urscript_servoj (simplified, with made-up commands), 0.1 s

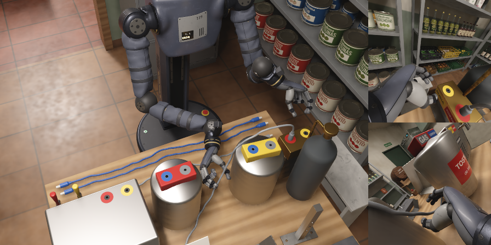R joints 24 6 -42 82 -56 -67 162, 672 -112 883, 96 21 -21, 22 -98 0, 44, tips 15 17 124, 24 77 125, 6 77 126, -10 41 66, -22 39 60. L joints 32 6 -21 117 -34 -107 98, 592 236 1036, 74 -4 -67, -10 -99 -4, 35, tips 15 -22 124, 24 -72 125, 6 -71 125, -10 -40 66, -21 -39 60. Torso joints 686. Base. Camera 1265 -515 2165, -56 23 -80, 38 93 1
right: servoj([0.4274, 0.1117, -0.7378, 1.4333, -0.9794, -1.1765, 2.8192])
right: rq_move(138)
right: set_thumb([0.015, 0.017, 0.124])
right: set_index([0.024, 0.077, 0.125])
right: set_middle([0.006, 0.077, 0.126])
right: set_ring([-0.010, 0.041, 0.066])
right: set_little([-0.022, 0.039, 0.060])
left: servoj([0.5569, 0.1115, -0.3584, 2.0390, -0.6013, -1.8699, 1.7069])
left: rq_move(162)
left: set_thumb([0.015, -0.022, 0.124])
left: set_index([0.024, -0.072, 0.125])
left: set_middle([0.006, -0.071, 0.125])
left: set_ring([-0.010, -0.040, 0.066])
left: set_little([-0.021, -0.039, 0.060])
set_torso([0.686])
set_base([0.000, 0.000, 0.0000])

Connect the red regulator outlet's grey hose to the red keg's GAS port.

right: servoj([0.4393, 0.1041, -0.7342, 1.4108, -0.9776, -1.1683, 2.8223])
right: set_index([0.024, 0.077, 0.126])
right: set_middle([0.006, 0.076, 0.126])
right: set_little([-0.021, 0.039, 0.060])
left: set_middle([0.006, -0.072, 0.125])
left: set_little([-0.022, -0.039, 0.060])
set_base([0.000, 0.000, 0.0003])
